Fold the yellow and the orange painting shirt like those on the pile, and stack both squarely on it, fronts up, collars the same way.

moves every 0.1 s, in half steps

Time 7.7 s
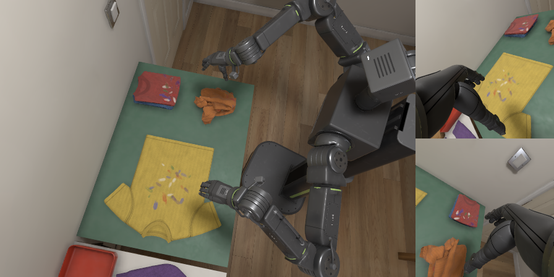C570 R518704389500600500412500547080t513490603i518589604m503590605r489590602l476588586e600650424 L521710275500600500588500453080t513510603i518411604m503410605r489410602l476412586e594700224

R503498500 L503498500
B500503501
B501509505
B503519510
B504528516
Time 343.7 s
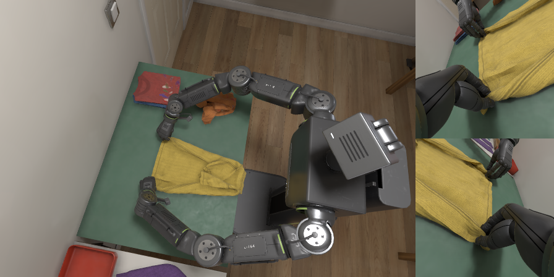C570 R470782350500600500448500415000t513531606i518544606m503542607r489539602l476541592e546709384 L457782291500600500515500401001t513471606i518456606m503458606r489459602l477458592e516713230

Rt501513496i499494498m501494497 Lt501482494i499510496m501506497
Rt502522491i499489496m501492496 Lt502473489i498514494m501508496
Rt503529487i498486494m502490495 Lt503471488i498516493m501509496
hold
Lt503471487
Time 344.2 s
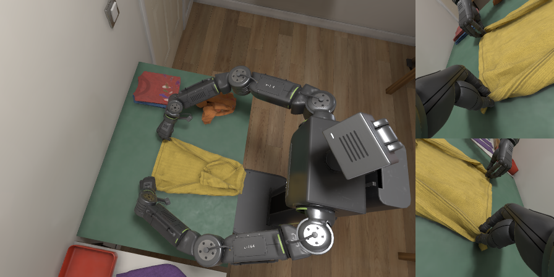C570 R469782350500600500448500414000t514534605i521543606m502539606r489538602l476540592e546709384 L457782291500600500515500401000t513470606i517457606m504458606r490462602l477460592e516713230

Rm502493496
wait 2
R501494499499500501500 L504496499
R501490499 L504490499503500500500
R502484496497500503500e500490503 L501484499506500500500
R503478494496500504500 L501476499507500502500
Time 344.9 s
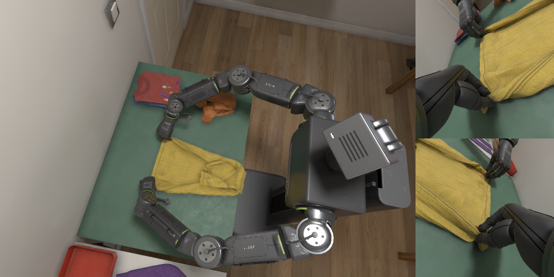C570 R469781350499600499448498414000t514535605i522542606m502538606r489538602l476540592e546708385 L457781291500600502515502401000t512470606i516457606m505458606r490462602l477460592e516713229

R503474494494500505500 L503472497507500502500
R503472494493500504500 L503470497510500502500
R502472493491500505500 L504470499510500502500
R502474490491500505500 L503472500510500502500
R500478489491500505500 L504476502510500502500
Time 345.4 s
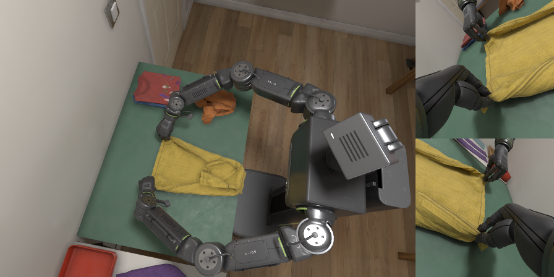C570 R469775348496600493448492415000t514535605i522542606m502538606r489538602l476540592e548706388 L457775291498600508515508402000t512470606i516457606m505458606r490462602l477460592e517711225

R501480486491500505500 L503480506510498502500
R499482482491502505500 L505482512510498502500
R498482477491502505500 L505482517510498502500
R497484473491504505500 L507484523511498500500
R497486473491504505500 L507486526511496500500
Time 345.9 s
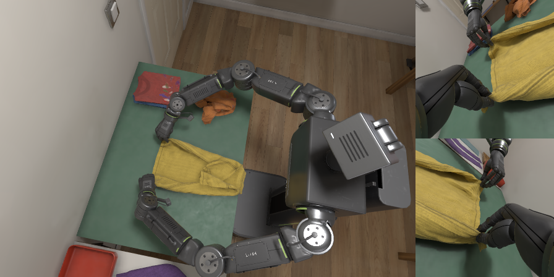C570 R468772343492599487447485416000t514535605i522542606m502538606r489538602l476540592e549706389 L457772295497599515517516403000t512470606i516457606m505458606r490462602l477460592e517712223

R498488472491504505500 L509488527511496500500
R497490473490504507500 L509492527510496502500
R497496473490504507500 L507496526511496503500
R498502474490502507500 L509502524511496503500
R498508474490502507500 L509508524511496503500
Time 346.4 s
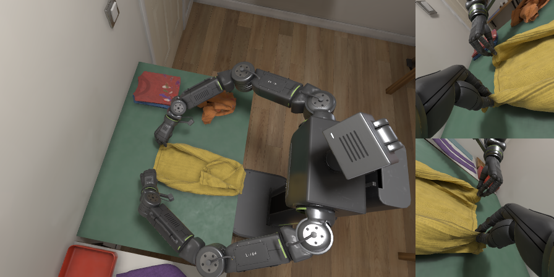C570 R467771338487597480446477419000t514535605i522542606m502538606r489538602l476540592e549708389 L458771301495597523519524405000t512470606i516457606m505458606r490462602l477460592e518714223

R497514473490502507500 L509514524511498503500
R497518473490504507500 L507518526511498503500
R498520474490504507500e499526482 L507520526513498502500
R498520477493504507500 L509520524511496503500
R498518480493502507500 L508518520510496502500
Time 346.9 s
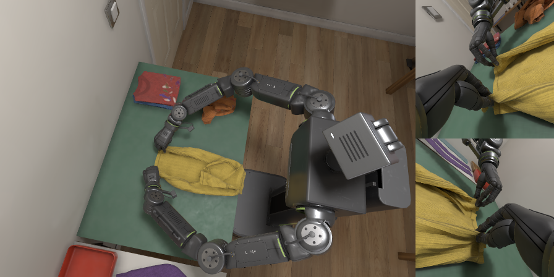C570 R466775332482595474446469422000t514535605i522542606m502539606r489538602l476540592e550714386 L459775306493595531521532407000t512470606i516457606m505458607r490462602l477460592e520719226

R499512484494502505500 L508514514507498502500
R500508489 L505510512
R502504493
R502502496499500501500 L503500503501500501500
hold
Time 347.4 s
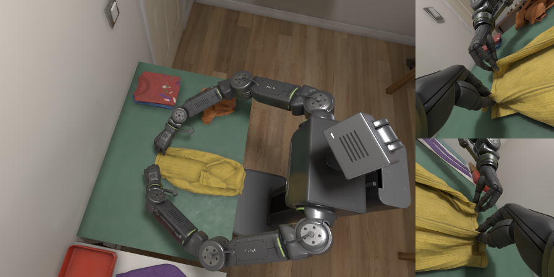C570 R465777330480594472446466423000t514535605i522542606m502539606r489538602l476540592e550717384 L460777308492594533521534408000t512470606i516457606m505458607r490462602l477460592e521722228

hold
hold
R503500500501500499500 L503502497
R503504500 L503506497497500500500e495496507
R503510500503500497500 L502510496496500498500e495496510
R501512499503500497500 L502512496496500498500e495496513
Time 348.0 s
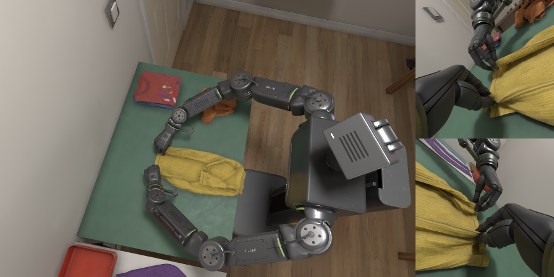C570 R465778330481594473446467423000t514535605i522542606m502539606r489538602l476540592e550717384 L460778308492594532521533408000t512470606i516457606m505458607r490462602l477460592e521721228

R501512499504500499500 L502512496496500498500
R501510499504500499500 L502510496
L501506499497500500500
hold
L503498500
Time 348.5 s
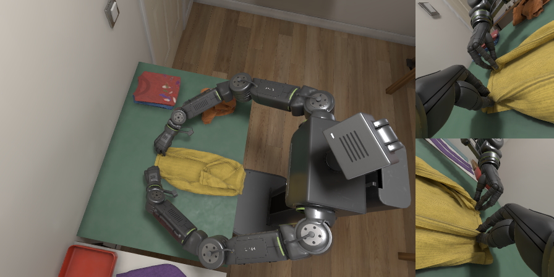C570 R465780330482595475445469422000t514535605i522542606m502539606r489538602l476540592e549717382 L460780307493595530521531407000t512470606i516457606m505458607r490462602l477460592e521721229

hold
hold
hold
Rt501522490i494489495m502496497r500502500l500501500 Lt503475489i500513494m499507496r499498500l500498500
Rt500508496i496498498m501505499r499509501l499507501 Lt501488495i501502499m499497498r499493500l498493501
Rt500491499i498511500m500516500r498520502l498516501 Lt501504498i502489500m499488499r499485501l499485501
